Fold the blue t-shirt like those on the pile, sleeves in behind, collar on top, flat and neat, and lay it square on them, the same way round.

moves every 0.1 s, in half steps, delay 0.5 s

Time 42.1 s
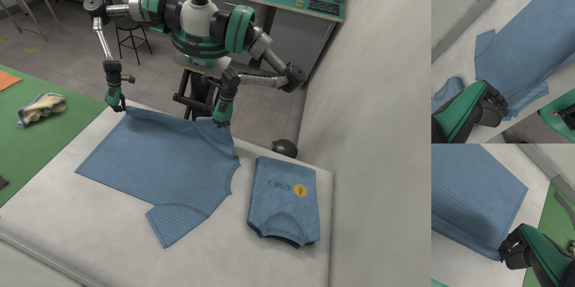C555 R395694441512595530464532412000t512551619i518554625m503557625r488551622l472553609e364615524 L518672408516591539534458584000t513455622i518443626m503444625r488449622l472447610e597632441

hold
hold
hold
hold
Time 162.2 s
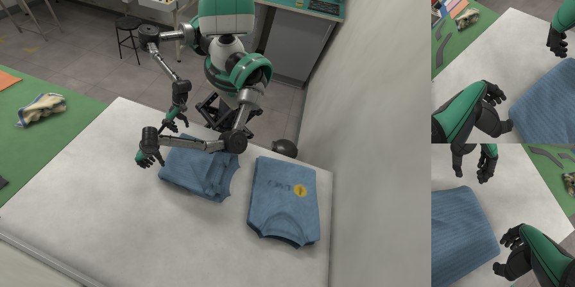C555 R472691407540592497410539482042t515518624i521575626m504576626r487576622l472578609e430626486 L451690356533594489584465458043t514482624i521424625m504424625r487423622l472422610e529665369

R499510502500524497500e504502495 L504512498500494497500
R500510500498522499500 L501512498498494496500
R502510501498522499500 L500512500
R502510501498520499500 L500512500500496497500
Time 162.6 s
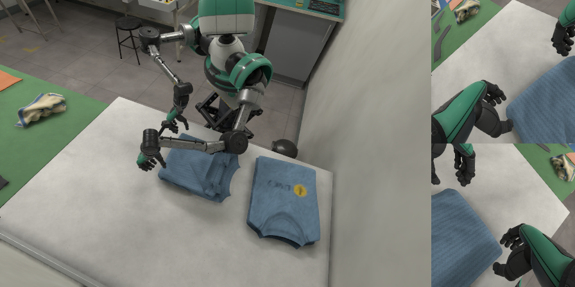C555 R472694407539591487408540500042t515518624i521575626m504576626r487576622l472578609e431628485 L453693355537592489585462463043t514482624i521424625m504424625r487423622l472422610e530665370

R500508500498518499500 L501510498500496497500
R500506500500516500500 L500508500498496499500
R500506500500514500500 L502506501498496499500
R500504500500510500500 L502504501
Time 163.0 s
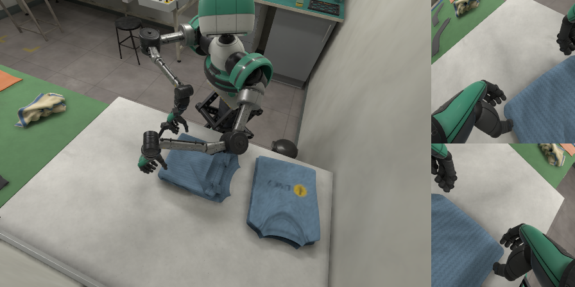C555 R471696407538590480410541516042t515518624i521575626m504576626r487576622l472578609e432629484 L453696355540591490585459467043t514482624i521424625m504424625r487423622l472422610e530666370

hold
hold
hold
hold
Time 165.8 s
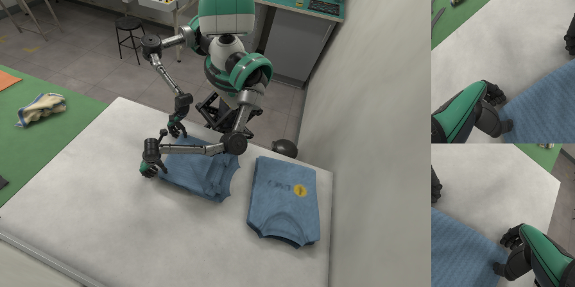C555 R469706407535590475414541530042t515518624i521575626m504576626r487576622l472578609e432634482 L452708357540591491586459470043t514482624i521424625m504424625r487423622l472422610e530670372

R503504500 L503502500
L502504501
R503504500 L502504501
R501504498 L503504500
hold
R503504500m500501500 L501504498
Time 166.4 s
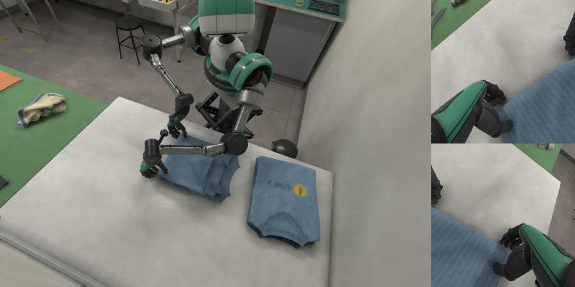C555 R470707407534591475414541530042t515518624i521575626m504576626r487576622l472578609e433635482 L452708357540591492586459470043t514482624i521424625m504424625r487423622l472422610e531670372

hold
R500502500
R500502500 L503504500
hold
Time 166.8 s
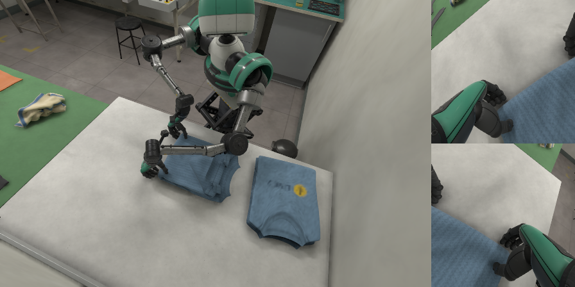C555 R470707407534591475414541530042t515518624i521575626m504575625r487576622l472578609e433635482 L452709357540591492586460470043t514482624i521424625m504424625r487423622l472422610e531671372

Ri501501500m500502501
Rr500501500
Ri501502500m500503501 Li501498500m501499500
Li501498501m501499501
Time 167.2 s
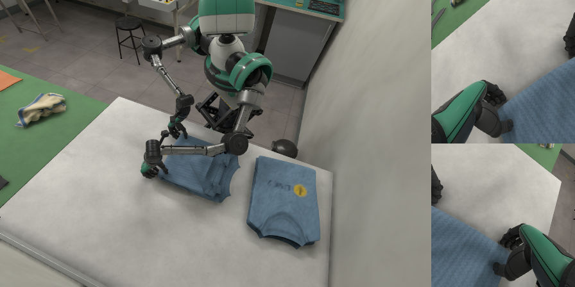C555 R470708407534591475414541530042t515518624i521575626m504575625r487576622l472578609e433635482 L452709357540591492586460470042t514482624i521425625m504425625r487423622l472422610e531671372

R501504498t500501500i500499500m500500501r500499500l500499500 Lt501497500i500501500m500500501r500505500l500504500
L503504500t501492499i500503500m500502500r500506500l500506500
R504504498t500503500m500500501r500495500l500495500 L506506499t501484497i500508499m500504499r500506500
R504502498501500498500t501511498i499495499m500498499r500494500l500494500 Lt502476494i500512497m500506498r500504500l501504499
R506502499t501519496i499491498m500496499r500494500 L504502498t501482496i500510498m500506499r500503500l501503500
Rt502525493i499486497m500493498l501497500 L504500498t500496500i500504500m500503500r500504500l500504500
R503500500t502525492i500486497m500492499r500497500l501497500 L504500498i500501501m500503501r500505500l500505500
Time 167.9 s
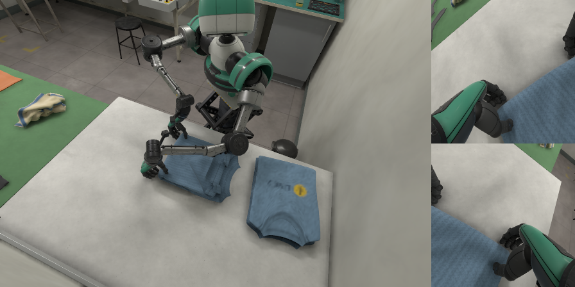C555 R470708407534591475414540530040t515519624i521574625m504573625r487575622l472577609e433635482 L452709357540591492586460470036t515478624i521427625m504426625r487428622l472426610e531671372

R503502500t501514495m500493499r500496500l500495500 L504502501t499504502r500505500l500505500
R504504498t500502500i500496500m500496500r500495500l500495500 L504504501t500503501l500503500
R504504498t499494503i500499501m500499501r500495500l500495500 L504502498t500506502i500498501m500500501r500499500l500499500
R506504499t498491504i500501501m500500501r500496500l500496500 L504502498t499508502r500497500l500497500
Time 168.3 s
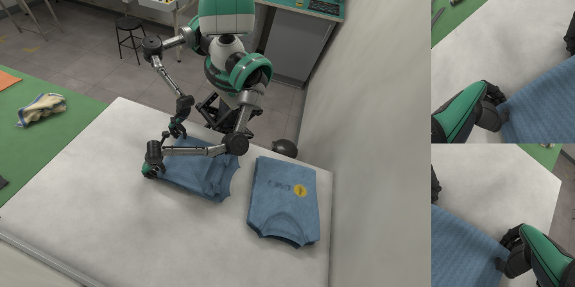C555 R471708406534591476414541530017t516536621i521565624m504569624r487569622l472571609e433636481 L453710356540591492586460470011t516461620i521436624m504432624r487432622l473430609e532671372

R506504499t498492503r500496500l500496500 L504502498t499508502i500497501l500497500
R504504498t499495502r500498500l500498500 L506504499t500501500i500499500r500502500l500502500
R504502498t500496501i500501501m500501501r500501500l500501500 L506504499t500494499i500502500m500501500r500505500l500505500
R505502496t500498501m500502501r500501500l500501500 Lt501486497i500506499m500502500
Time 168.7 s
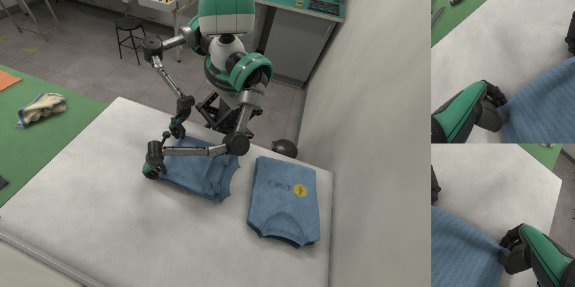C555 R471709406534591475414541530007t517541620i521562624m504564624r487564622l472566609e434636481 L454710356540591492586460470015t516465622i521436624m504435624r487436622l472434609e533671372

Rt500504499i500499500m500501501r500499500l500499500 L504504498t502480493i499510497m500504498
R506504499t501512497i500495499m500498500 L504502498t503473489i499514495m500507498r500502499l500502500
R506504499t502519494i500491497m500496499r500498500 L504502498t502479491r500502499
R506502499t502524490i499487495m500494498l500499500 Lt503479490i500513495m500506498
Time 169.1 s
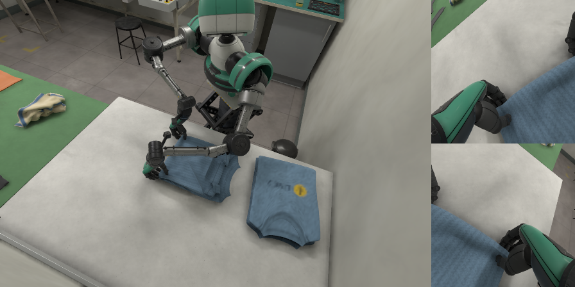C555 R472709406534591475414541530015t515533624i521563625m504563624r487561622l472563609e434636480 L455710356540591492586460470019t515470624i521435625m504435625r487436622l472434609e534671372

Rr500498500l500498500 L504502498t503478489i500515495m500507498r500503500l500502500
R503502500t503525488i499486495m500493498 L506502499t503477489
R504502498 Li499516495m500507498l500502500
R504502498t503526487i500485495r500499500 L504502498t503476488i499517494m501508497r501503500l500502500
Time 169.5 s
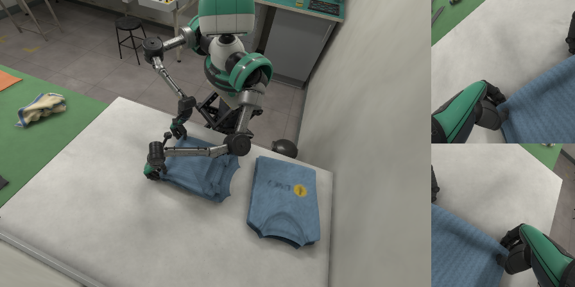C555 R473709405534591475414541530006t516539622i521560624m504561624r487560622l472562609e435637479 L455711356540591492586460470004t516458621i520439624m504439624r487439621l472438609e534672372

R504502498t503527486i500483494m501493498r500498500l500499500 L504504498i499518494m501509497l500502500
R504504498m501492498 L506504499t503476487r500503500
R504504498l500498500 L506504499t502475487i498518493l500501500
R506502499t503528485i499483493m500492497r500499500 Li498519493l500501500
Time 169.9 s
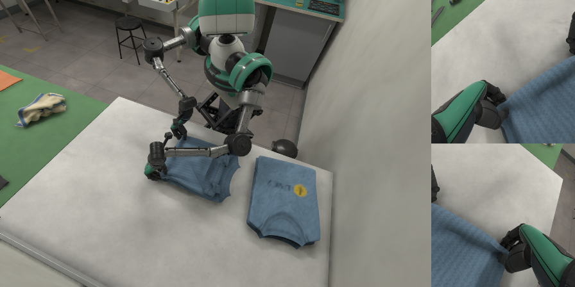C555 R474709405534591475414541530005t516541622i520561624m504560624r487558622l472560609e435637479 L456711356540591492586460470003t516457621i521439625m504439624r487441622l472440609e535672372

Ri499482493r500499500 L504504498m500509497r500502499
R504504498 L504504498t503474487l500501500
Lm500509496r501502499
R503502500 Lt503473486i498519492m500509496r501502500l500502500
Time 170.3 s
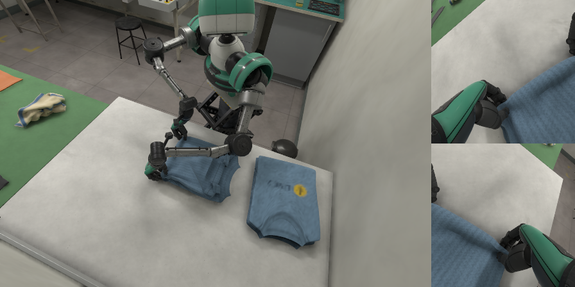C555 R474709405534591475414541530004t516540623i521560625m504559624r487556622l472559609e435637479 L456711355540591492586460470003t517458622i522439625m505440625r487443622l472442609e535672372

Rt503529485l500499500 Li498520492r500503500
hold
hold
Rr500499500 L501502498t503472486m501509496
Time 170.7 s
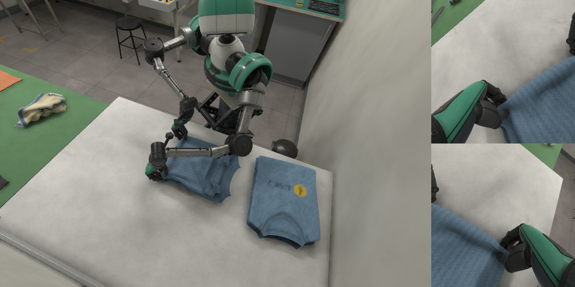C555 R475709405534591475414541530004t516540623i521560625m504559624r487556622l472558609e436637478 L457711355540591492586460470002t517458622i522440625m504441625r488444622l472443609e536672371

hold
Lm501510496
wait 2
Lt503472485l501501500
Li499521492
hold
R501502498
R501494498e500510503 L502494501r501502499
R501482498499500502500e503514510 L502480501e501482506
R501468498m501492497e508504513 L500466500499500502500t502471485e500468510
R502456501e512492514 L500454500m500510495e498456513
R500448503t503528486e514486515 L502448501i497521491e496450512
